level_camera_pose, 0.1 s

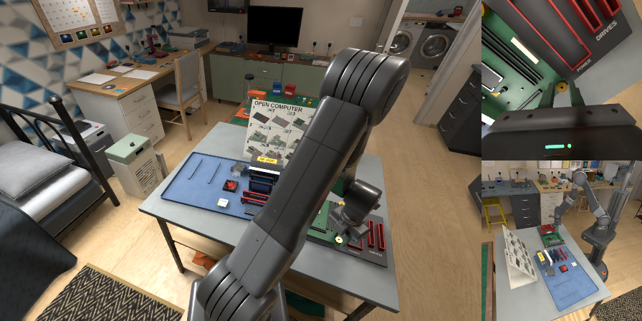R 340 695 392, 0 100 0, 49 0 -87, 28. Base. Camera 744, 0 65 76, 100 0 0
R585674348500600500549500413028 B500500500

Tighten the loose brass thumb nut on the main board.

R585674348500600500548500412027
